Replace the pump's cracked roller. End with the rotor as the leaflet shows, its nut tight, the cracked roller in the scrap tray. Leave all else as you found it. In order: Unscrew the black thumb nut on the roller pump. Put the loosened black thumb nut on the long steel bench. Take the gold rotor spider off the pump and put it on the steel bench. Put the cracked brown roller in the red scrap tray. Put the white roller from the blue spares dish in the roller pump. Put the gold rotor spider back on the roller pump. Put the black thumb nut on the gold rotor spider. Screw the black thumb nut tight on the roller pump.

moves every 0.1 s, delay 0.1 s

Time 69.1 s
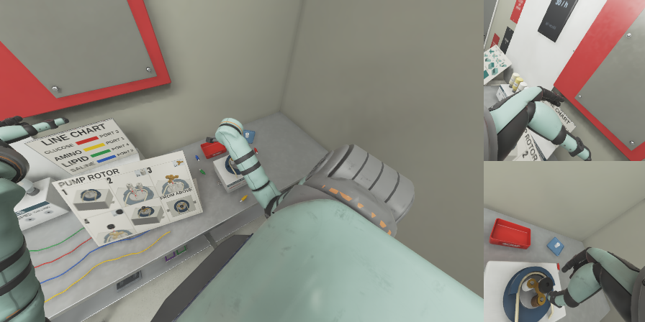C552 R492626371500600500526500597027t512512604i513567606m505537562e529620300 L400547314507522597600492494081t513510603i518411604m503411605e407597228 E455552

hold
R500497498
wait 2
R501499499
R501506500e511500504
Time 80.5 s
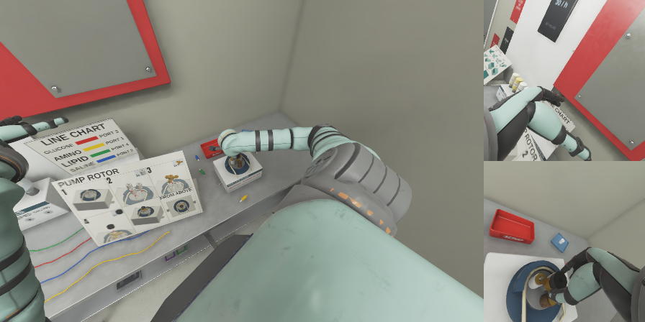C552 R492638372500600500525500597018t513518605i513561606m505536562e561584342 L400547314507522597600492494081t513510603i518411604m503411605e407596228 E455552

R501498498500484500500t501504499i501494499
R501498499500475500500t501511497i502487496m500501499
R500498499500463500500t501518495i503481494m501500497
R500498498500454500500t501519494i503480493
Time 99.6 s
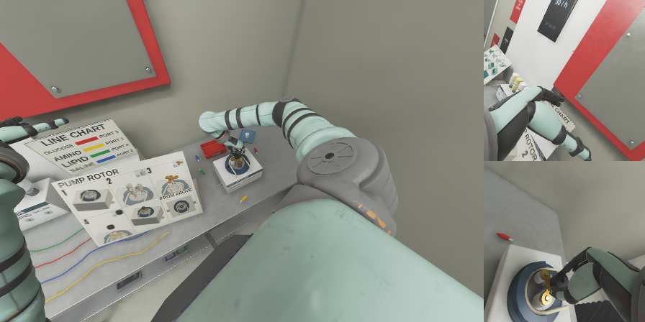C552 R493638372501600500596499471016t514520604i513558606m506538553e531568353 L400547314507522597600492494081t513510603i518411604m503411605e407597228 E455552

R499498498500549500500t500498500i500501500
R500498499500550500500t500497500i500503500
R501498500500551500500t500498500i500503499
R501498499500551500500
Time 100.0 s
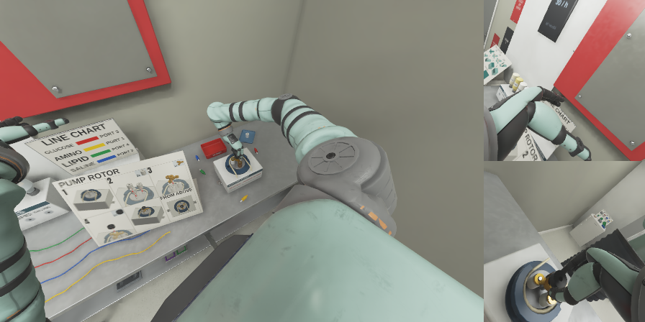C552 R493638372501600500551499414019t514517604i513561606m506538553e534567354 L400548314507522597600492494081t513510603i518411604m503411605e407597228 E455552

R501498498500551501500i500501500m500499503
R501498498500551501500t499499500m500499506
R501498498500550500500m500499507
R500498498500551500500m500499506
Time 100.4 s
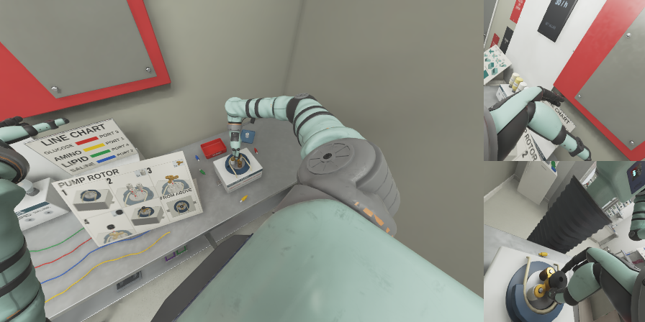C552 R492638372501600500475500403021t513516604i513562605m506537557e549566353 L400547314507522597600492494081t513510603i518411604m503411605e407597228 E455552

R500498498500551501500m500500504e542488491
R501498498501551501500
R501498498501551501500
R501498498501551501500
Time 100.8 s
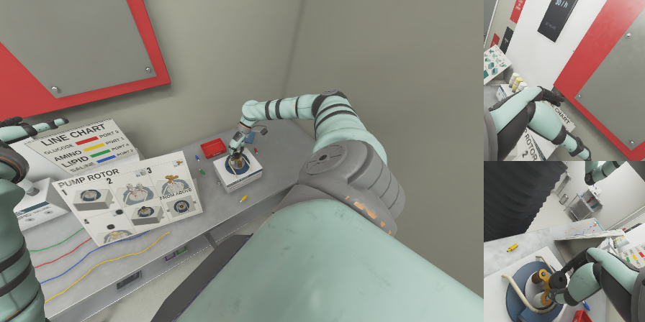C552 R492638372501600500413501450021t513516604i513562605m506536561e565559349 L400547314507522597600492494081t513510603i518411604m503411605e407597228 E455552

R501499498501548500500m499500501e514473497
R499499497501537501500
R499498497501526502500e495477504
R499498496500521501500
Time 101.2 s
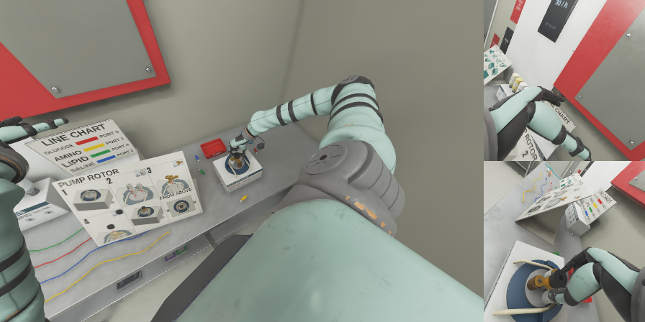C552 R492639372501600500401501512021t513516604i513562605m505536562e568548350 L399547314507521597600492494081t513510603i518411604m503411605e407597228 E455552

R499497496499520501500
R500499496499523500500e516519491
R501499498500533500500e517533488
R501498500501543500500
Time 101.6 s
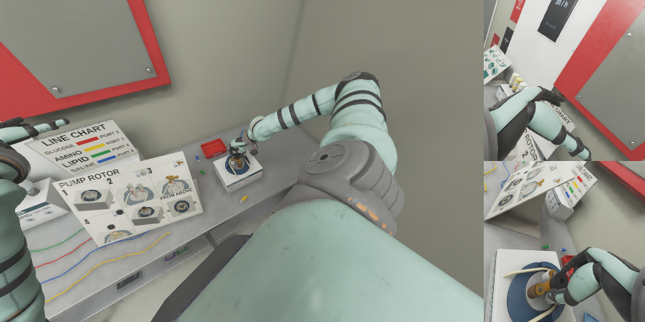C552 R492639371501600498411501545021t513516604i513562605m505536562e573555347 L400548314507522597600492494081t513510603i518411604m503411605e407597228 E455552

R500496501502549500500
R499497500502551500500
R499498499501552500500
R499499498501551499500
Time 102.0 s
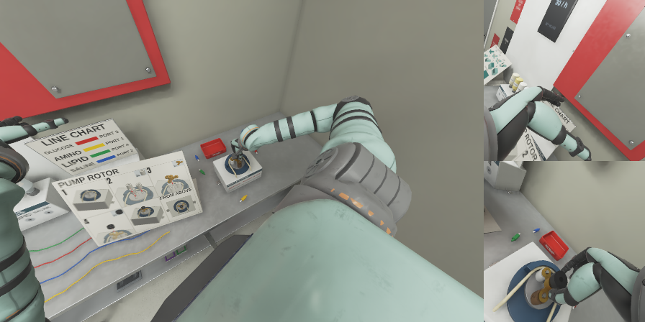C552 R492638372499600499465500594021t513516604i513562605m505536562e569569345 L399547314507522597600492494081t513510603i518411604m503411605e406597228 E455552

R499499498501543498500
R499498498501533499500
R500498497500519499500
R500499497500507499500
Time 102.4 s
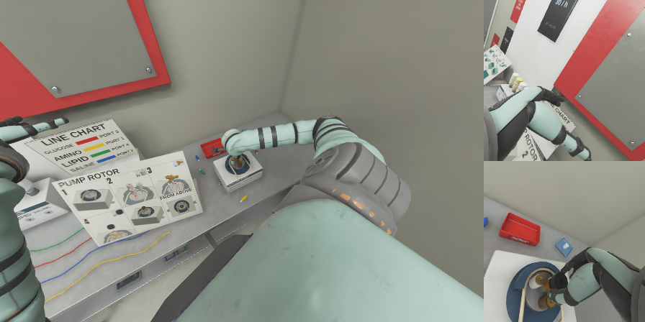C552 R492638372499600500523500597021t513516604i513562605m505536562e561580345 L400548314507522597600492494081t513510603i518411604m503411605e407597228 E455552

hold
R500498498500500499500
hold
hold
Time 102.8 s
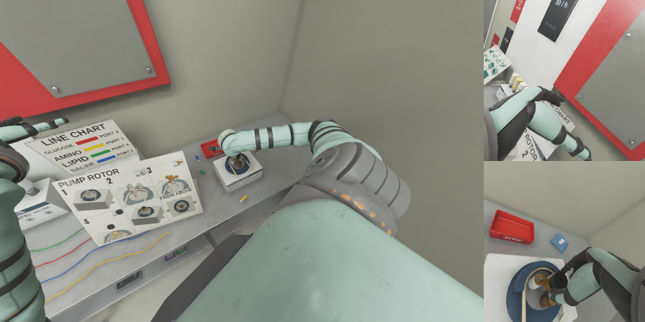C552 R492638372500600500526500597021t513516604i513562605m505536562e560580345 L400547314507522597600492494081t513510603i518411604m503411605e407597228 E455552

R499499498500497500500t500502500i500498500
R500499498500494500500t500505500i500495500
R501498499500487500500i500495500
R500498499500478500500t500504500i500495500e514483502
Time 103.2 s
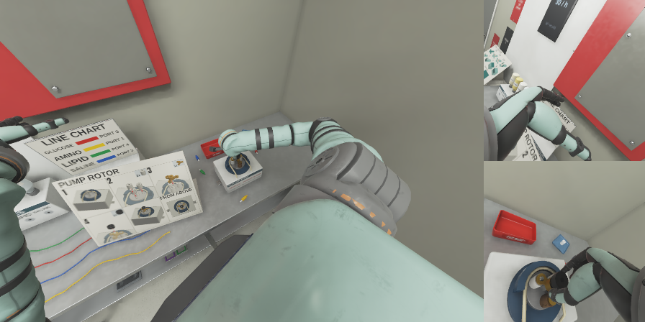C552 R492638372500600500519500598017t513519604i513560606m505536562e562578345 L400547314507522597600492494081t513510603i518411604m503411605e407597228 E455552

R500498498500466500500t499500500i500498500
R501498499500456500500t500507499i501492498m500500499
R501498498500450500500t501515496i502485495m501500497
R500498498499447501500t502520494i503480493
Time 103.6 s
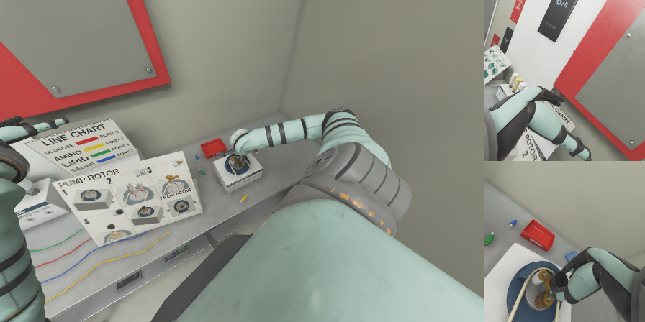C552 R492638372501600500464500593014t513520604i513557605m505536562e572566345 L400548314507522597600492494081t513510603i518411604m503411605e407597228 E455552

R500498498499450501500m500500497
R500498497499454501500t501519494i502480493m500500497e496466508
R500498498499461501500
R500497499500471501500m500500497
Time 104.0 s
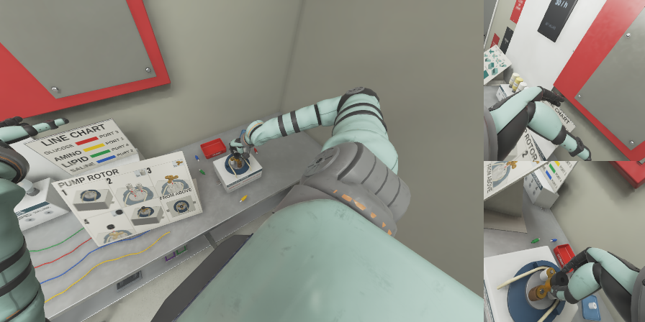C552 R492639371501600499411501545012t512522604i512557605m505537558e571552347 L399548314507522597600492494081t513510603i518411604m503411605e406597228 E455552

R501497499500477501500
R501497500500478500500
R500497500501478500500m500500498
R500498499500469500500
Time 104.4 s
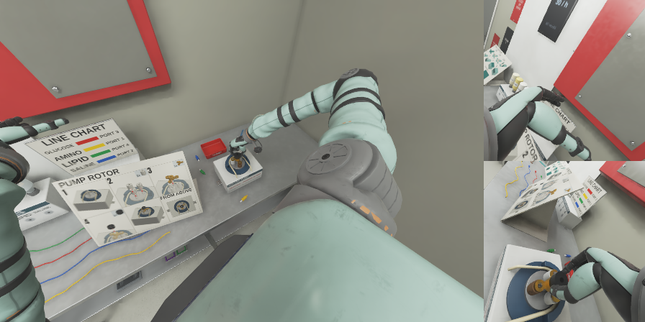C552 R493638372500600500401500511012t515522604i512556605m505537556e569550349 L400548314507522597600492494081t513510603i518411604m503411605e407597228 E455552

R500498499499456500500
R500497499499448501500t499518494m500501498
R499497499499446501500
R499498499500446500500
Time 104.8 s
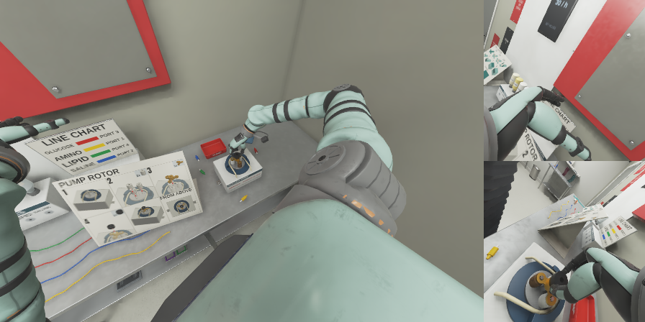C552 R492638372499600500416499446012t515522604i512557605m505537553e561562351 L400548314507522597600492494081t513510603i518411604m503411605e407597228 E455552

R499497498501446499500
R499497498501445499500
R499498499500445499500t498518494e454505506
R499497499500446499500
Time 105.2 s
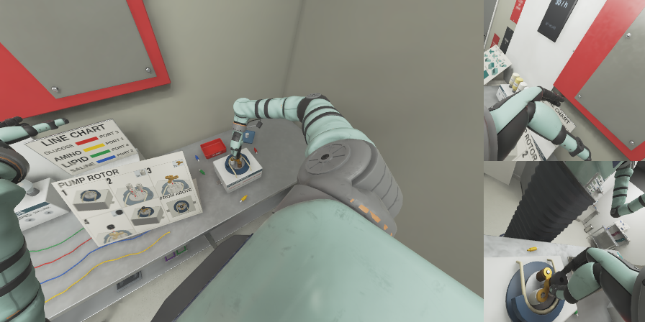C552 R492638371499600500482499402013t515522604i512556605m505538553e543566353 L399548314507522597600492494081t513510603i518411604m503411605e407597228 E455552

R499497498501446499500
R499497498501445499500
R499497499501445499500t497518494
R499497498501445499500e487498500
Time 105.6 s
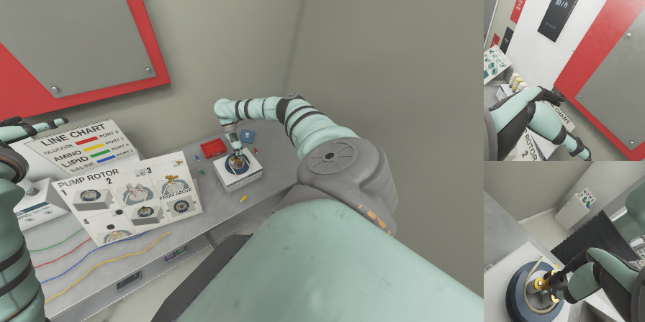C552 R492638371499600499560500420012t515522604i512557605m505538553e532567353 L400547314507522597600492494081t513510603i518411604m503411605e407597228 E455552

R499497498501445499500
R499497498501452499500
R499497498501461500500
R499497498501474500500
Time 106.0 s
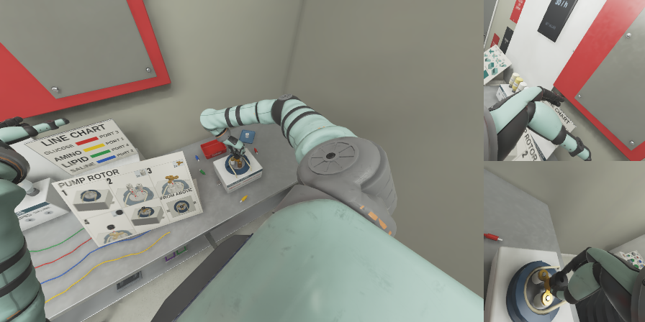C552 R493638371500600499599500483012t514522604i512557605m505538553e533568353 L400548314507522597600492494081t513510603i518411604m503411605e407597227 E455552

R499497498501489500500
R499497498501497500500
hold
Rt498517495
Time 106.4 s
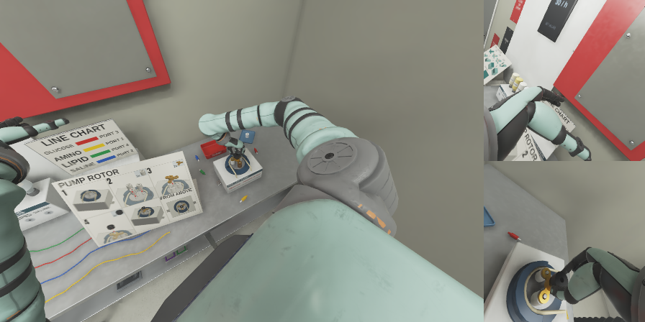C552 R492638372500600499600500500012t513522604i512557605m505538553e534568353 L400548314507522597600492494081t513510603i518411604m503411605e407597227 E455552

R499497498501504500500t499508498i502490498
R499497498501511500500t501500500i500501500
R499497497501521500500t501499500
R499498497501531500500t501498500i500501500
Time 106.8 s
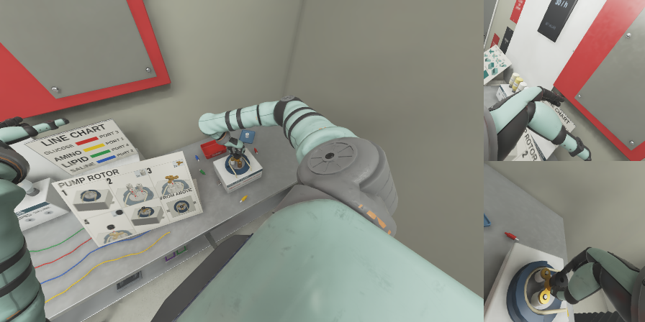C552 R492638371500600500599500488014t513521604i513558605m505538553e532568353 L400548313507522597600492494081t513510603i518411604m503411605e407597228 E455552

R500498499500540500500t500498500i500501500
R500498499500546500500t500497500i500502500
R500498499500550500500t500496500i499503500
R501498499500551500500t500497500
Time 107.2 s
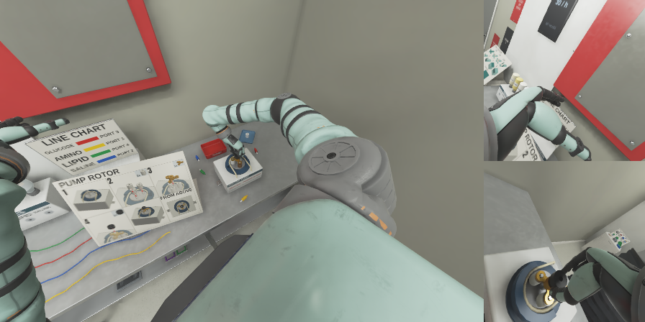C552 R492638371500600500572500431018t513518604i512561605m505538553e532566354 L400548314507522597600492494081t513510603i518411604m503411605e407597228 E455552

R502498499500551500500i500501500m500499504
R502498499500551500500m500498506
R501498498500551501500i501500500m500498506
R501498498500550501500m500500505
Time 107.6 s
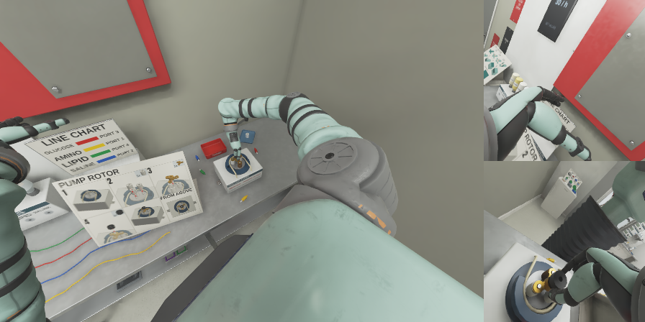C552 R492638371501600500502500400020t513516604i512562605m505536557e543566354 L400548314507522597600492494081t513510603i518411604m503411605e407597228 E455552

R501498499500551500500m500501504
R500498499500551501500e540489493
R501499498500551501500
R501499498501551501500m500500501
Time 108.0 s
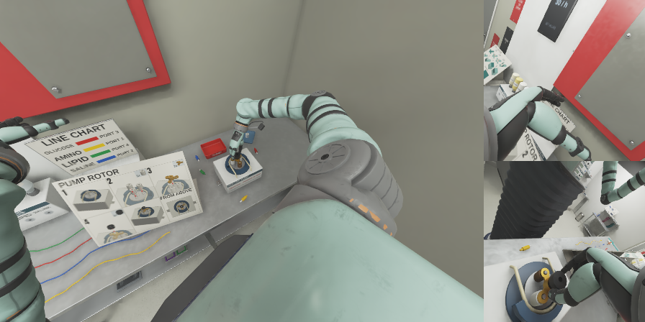C552 R492638372501600499431500428021t513516604i513562606m505536561e559561351 L400548314507522597600492494081t513510603i518411604m503411605e407597228 E455552

R501498498501551501500
R501498498501551500500e519473495
R500498497501542500500
R499497497501529501500
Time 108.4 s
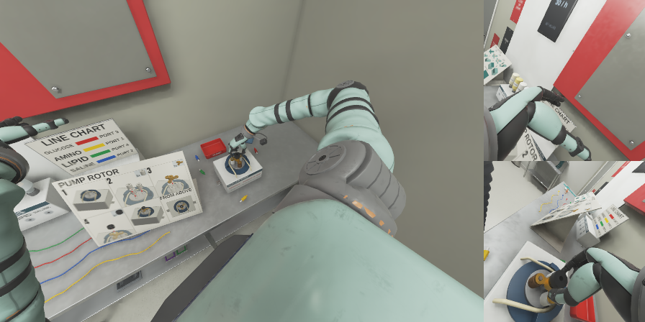C552 R492638372502600500400502497021t513516604i513562606m505536562e568550349 L399547314507522597600492494081t513510603i518411604m503411605e406597228 E455552

R500498497500522501500
R500499496500520501500
R499498496500520501500e512513493
R500498497500527500500e519530488
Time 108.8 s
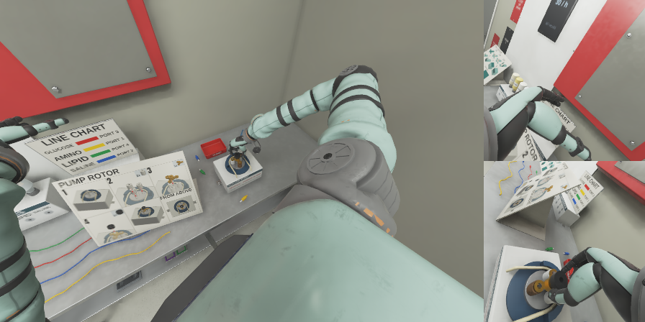C552 R492638371500600499405501531021t513516604i513562606m505536562e570549349 L400548314507522597600492494081t513510603i518411604m503411605e407597228 E455552

R501499498500538500500
R501497500502547500500
R499498500502550500500
R499498500501551500500
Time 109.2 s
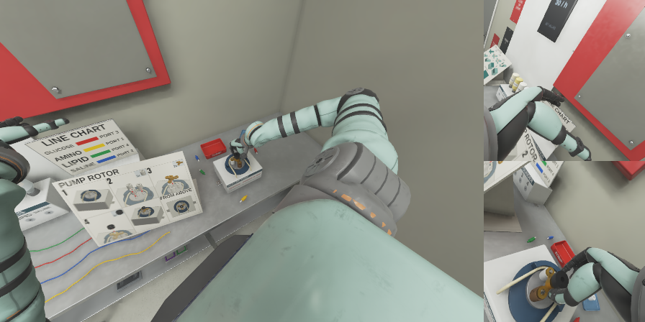C552 R492638372500600499439501580021t513516604i513562606m505536562e572563345 L399548314507522597600492494081t513510603i518411604m503411605e406597228 E455552

R499498499501552499500
R499498498501548499500e471532503
R499499498501539499500
R500499498501527498500
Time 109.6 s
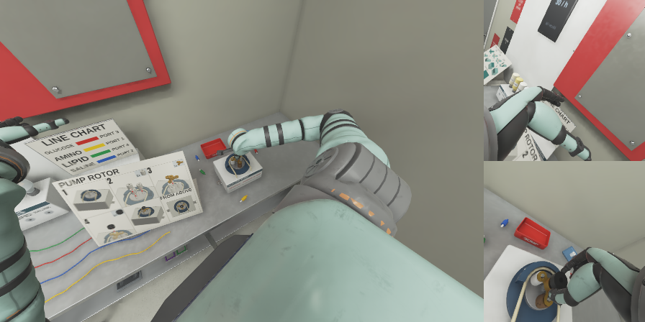C552 R492638372498600500509500600021t513516604i513562606m505536562e563577345 L400548314507522597600492494081t513510603i518411604m503411605e407597228 E455552

R500498497500513498500
R500498497500503499500
hold
hold
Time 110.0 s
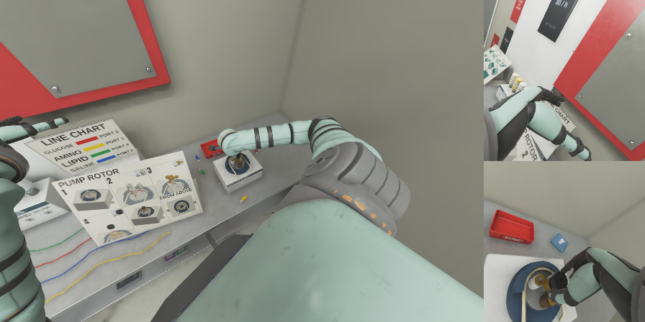C552 R492638372500600500526500597021t513516604i513562606m505536562e560579345 L400547314507522597600492494081t513510603i518411604m503411605e407597228 E455552

R500499499500498500500t500504501i500494500
R500499499500495500500
R500498498500488500500t500504500i500494500
R500498498500479500500t500505500i500499500
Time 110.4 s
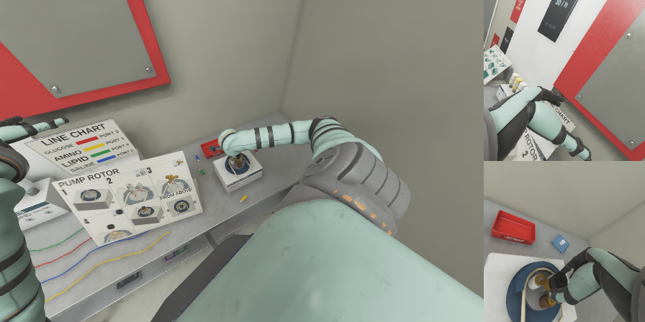C552 R492638372500600500520500598016t513519605i513558606m505536562e562577345 L400547314507522597600492494081t513510603i518411604m503411605e407597228 E455552

R500498498500469500500t500505499i501494499
R500498498500460500500t500510498i501488497m500500498
R501498498500454500500t500516495i502482494m500500497
R500498499499451500500e519464500
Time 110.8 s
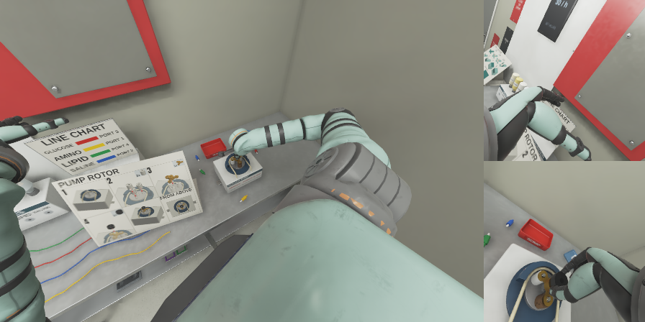C552 R492638372500600500469500595013t514521605i512557606m505536561e571567345 L400547314507522597600492494081t513510603i518411604m503411605e407597228 E455552

R500498498499450501500t500516495i503481494m500500497
R501498498499452501500i503482495m500500497
R501498498500462501500
R500498499500472501500m500500497e489475509
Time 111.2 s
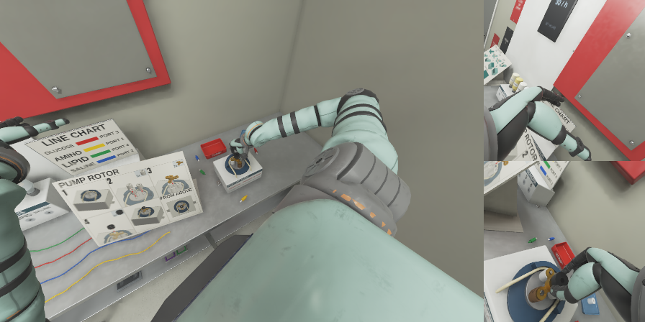C552 R492638371501600500414501551012t513522604i512557605m506536557e573554346 L399548314507522597600492494081t513510603i518411604m503411605e407597228 E455552

R500498499499476500500
R501498500499478500500
R501498500500476500500m500500498e499508500
R500498499500470500500
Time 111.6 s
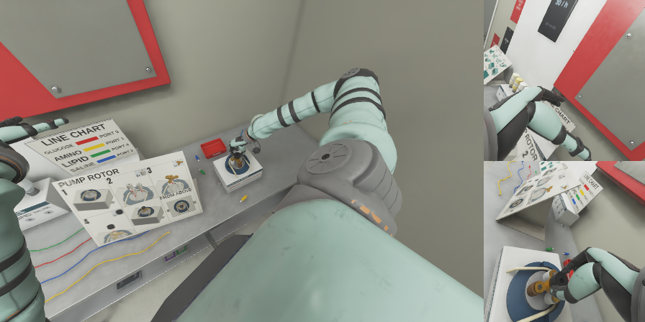C552 R492638372500600500401500516012t515521604i513556606m506536555e569549349 L400547314507522597600492494081t513510603i518411604m503411605e407597228 E455552

R501498499499466500500
R500498499499461501500
R500498499499455501500t498515496i503483495m500501499
R499498499500451500500e469519509
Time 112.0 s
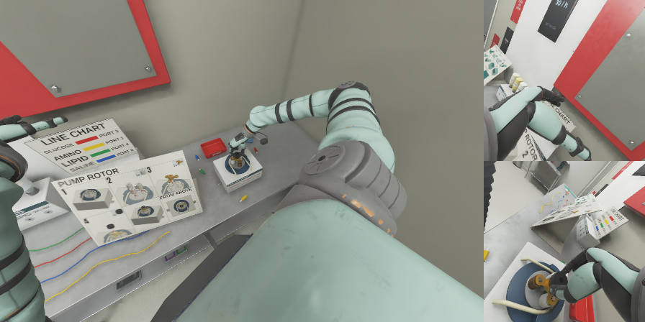C552 R492637372500600500408500462012t515522604i512557606m506537554e565560350 L400547314507522597600492494081t513510603i518411604m503411605e407596229 E455552

R499498499500451499500t498514496i503484495
R499497499500450499500i502484495
R500497499500450499500t498513496
R500497499500450499500t498515496
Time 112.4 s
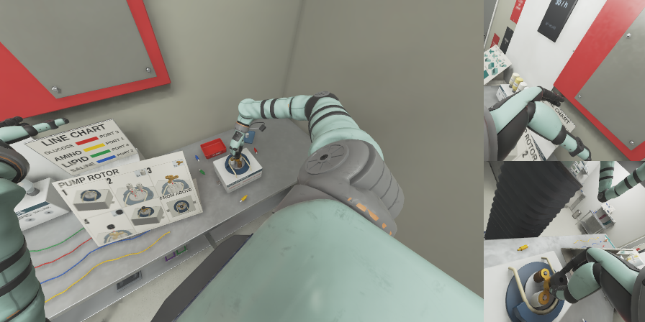C552 R492638372499600500459499409013t514522604i514557606m506537553e549566353 L400548314507522597600492494081t513510603i518411604m503411605e407597228 E455552

R499496498500451499500t500515496e460503505
R499496498501457499500e468499504
R499496499501464499500
R499494499500477499500
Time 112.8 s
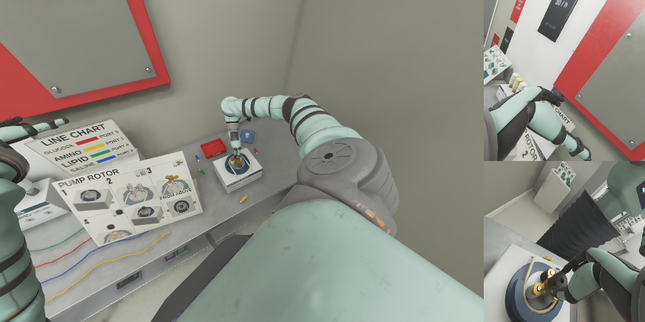C552 R493637372499600500526500403013t512522604i513557606m506537553e536566354 L400548314507522597600492494081t513510603i518411604m503411605e407597228 E455552

R499492498
R500491498501503499500
R501492499501512499500
R501493499500523500500
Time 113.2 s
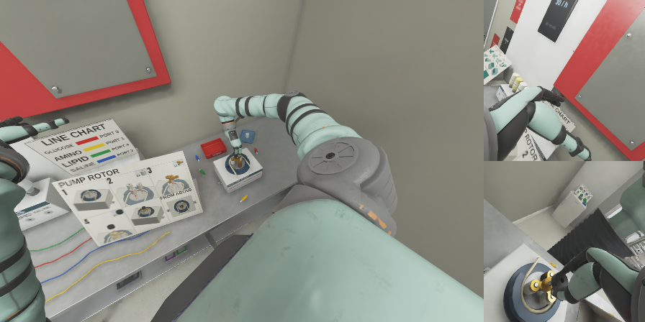C552 R492635372500600500533500406013t512522604i513557606m506537553e537564355 L400548314507522597600492494081t513510603i518411604m503411605e407597228 E455552

R500495498500534500500t502514497
R500496498500542500500
R501496498500547500500
R501496498500549501500
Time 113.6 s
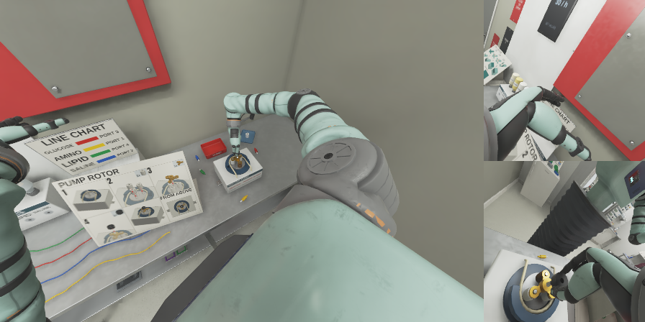C552 R492633372501600500480500402013t512521605i513556606m506537553e549563354 L400548314507522597600492494081t513510603i518411604m503411605e407597228 E455552

R501496498500549501500t502512497i502487496e539487492
R501496499500549501500t502511497i502488496e535483492
R500496499500550501500i501489497
R500496498500550501500t501512497i501488497
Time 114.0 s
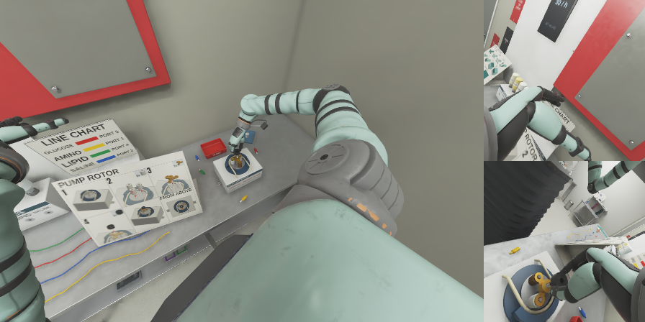C552 R492632372501600500418501442014t513521605i514556605m506537553e565556350 L400547314507522597600492494081t513510603i518411604m503411605e407597228 E455552

R500497498501550500500t501517495i501484495
R500497498501543501500i502483495
R500496498500533502500t502518495
R500497498500527501500t502517496
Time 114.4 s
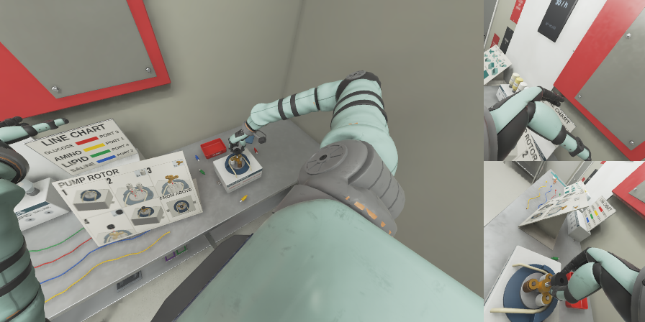C552 R492632372501600500400501508013t513521604i512556605m506537553e571546348 L399547314507522597600492494081t513510603i518411604m503411605e407597228 E455552

R499497497500525500500t501516496i503484495
R499497496500529500500t501515496i503485495e511514494 Le500500500
R500497498500534500500t500513497i502487496e514528491
R501496500501538501500t500511497i501488497
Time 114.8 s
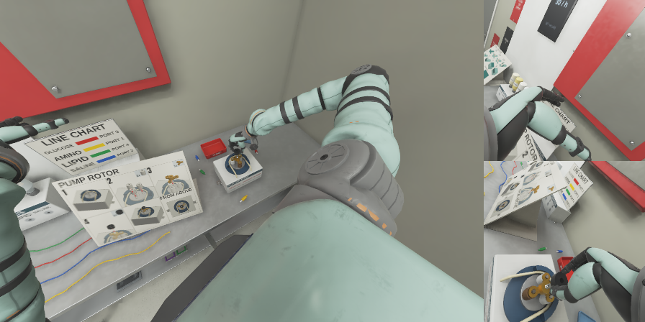C552 R492631371501600499412501548013t514521605i513556605m506537553e575550346 L400548314507522597600492494081t513510603i518411604m503411605e407597228 E455552

R501496500502539501500t500512497
R498497498502535500500t501513497i502487497
R492499491501521499500t501512497i502488496
R487501483t501510498i502489497
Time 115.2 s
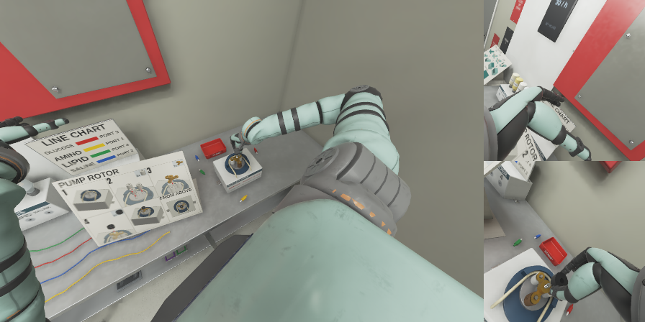C552 R491631371499600500448500586013t513521605i512556606m506537553e572560346 L399548314507522597600492494081t513510603i518411604m503411605e407597228 E455552

R482504475500502500500t501509498i502490497
R479508468500502500500t501511497i502489497
R476513464t501515496i502486496e477533501
R475518463501501500500t501517495i502484495e473537498
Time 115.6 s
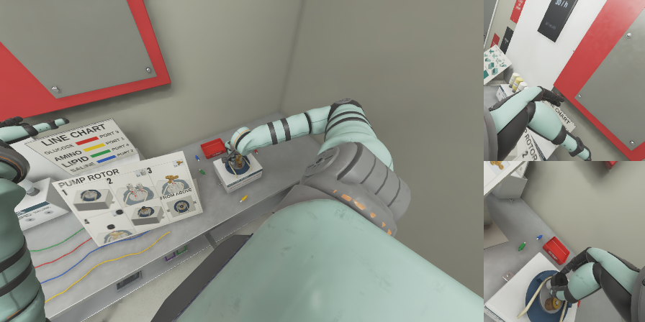C552 R483634359499600500452500588014t513521605i513556605m506537553e565571346 L400548314507522597600492494081t513510603i518411604m503411605e407597228 E455552

R475525465500502500500t501518495i502483495e472540493
R477530469e474539489
R482536473500501500500e477536486
R486539477t502516496i503484495e480532485
